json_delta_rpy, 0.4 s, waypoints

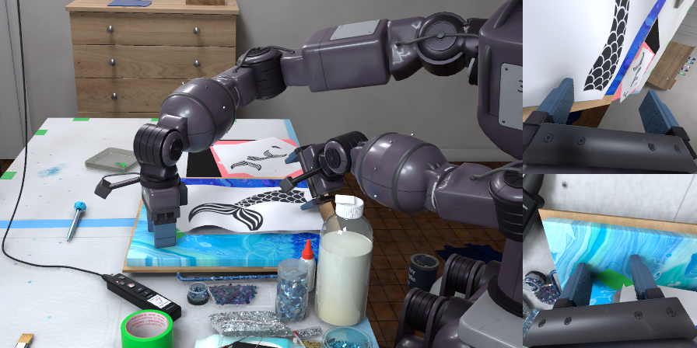R 658 -518 54, 0 0 -100, -50 -87 0, 55. L 356 -417 94, -23 -73 -64, -20 -61 77, 93. Camera 1321 270 607, -71 -59 -39, -65 76 3

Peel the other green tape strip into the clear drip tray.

{"right": {"position": {"x": -0.6, "y": -0.9, "z": -10.9}, "rotation": {"roll": 0.0, "pitch": 0.0, "yaw": 0.1}, "grip": 0.16}, "left": {"position": {"x": 0.5, "y": -1.2, "z": -2.9}, "rotation": {"roll": 0.0, "pitch": 0.2, "yaw": 0.0}, "grip": 1.00}}
